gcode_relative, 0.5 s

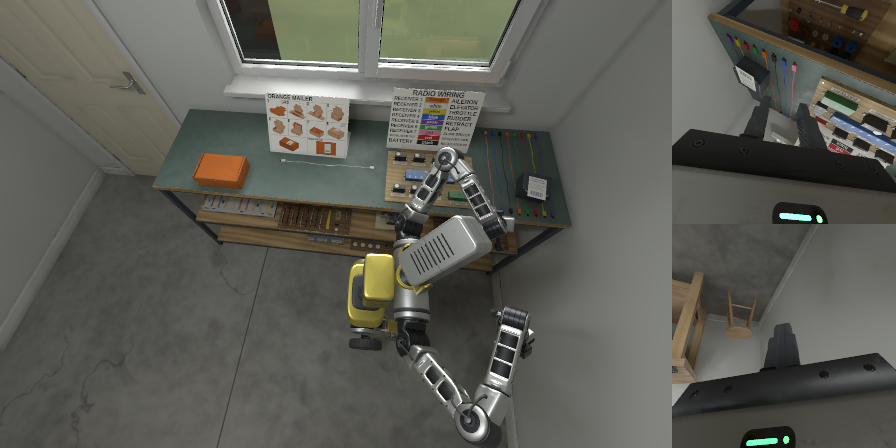R 355 -243 204, 31 -43 -85, 82 58 0, 0. L 392 261 198, 46 57 -68, -89 26 -38, 35. Base. Camera -154 -300 1233, -8 43 -90, 100 8 -5

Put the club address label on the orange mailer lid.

T1 G91 G1 X0.0 Y0.0 Z0.0 A0.0 B0.0 C0.0 S0.1
T2 G91 G1 X58.9 Y39.5 Z-20.6 A-6.7 B-27.7 C26.0 S34.7
M100 (base) 0.3 0.0 0.0
